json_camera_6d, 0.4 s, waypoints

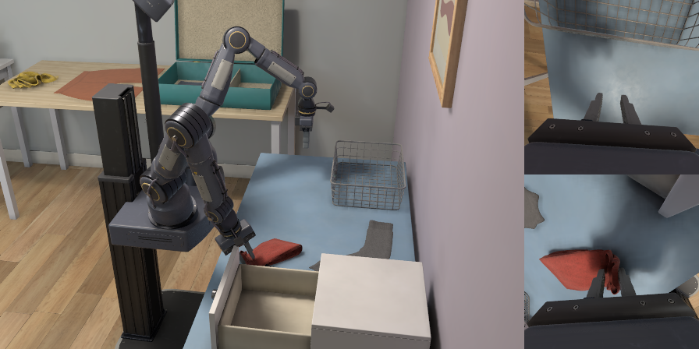R -48 261 1815, 35 74 58, -82 54 -19, 24. L 170 -122 2236, 1 88 47, -13 47 -88, 33. Base. Camera 1892, -1 -88 -47
{"right": {"position": [-0.048, 0.261, 1.815], "rotation": [0.448, 0.413, -0.793, -0.823, 0.537, -0.185], "gripper": 0.024}, "left": {"position": [0.170, -0.122, 2.236], "rotation": [0.992, 0.049, -0.119, -0.128, 0.465, -0.876], "gripper": 0.033}, "base": [0.000, 0.000, 0.000]}

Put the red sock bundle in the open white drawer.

{"right": {"position": [-0.051, 0.252, 1.808], "rotation": [0.448, 0.413, -0.793, -0.830, 0.521, -0.197], "gripper": 0.024}, "left": {"position": [0.170, -0.122, 2.236], "rotation": [0.992, 0.049, -0.119, -0.128, 0.465, -0.876], "gripper": 0.033}, "base": [0.000, 0.000, 0.000]}
